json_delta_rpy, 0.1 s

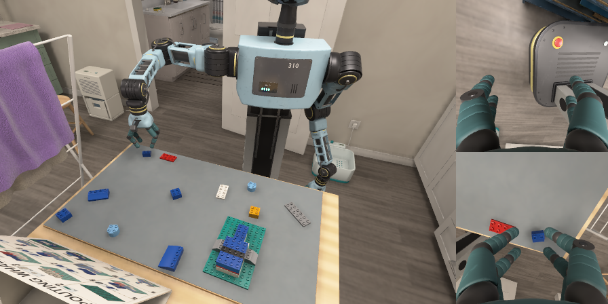R 242 -498 919, 1 0 -100, 11 -99 0, 38, tips 19 -27 131, 19 27 131, -19 27 131, -19 -27 131. L 58 268 469, 0 -17 -98, 0 -98 17, 112, tips 19 66 131, 19 -66 131, -19 -66 131, -19 66 131. Base. Camera 990 -122 1499, -78 -5 -62, -9 100 3

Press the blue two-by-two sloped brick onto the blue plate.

{"right": {"position": {"x": -7.7, "y": -4.0, "z": -6.6}, "rotation": {"roll": 0.0, "pitch": 0.1, "yaw": 1.1}}}
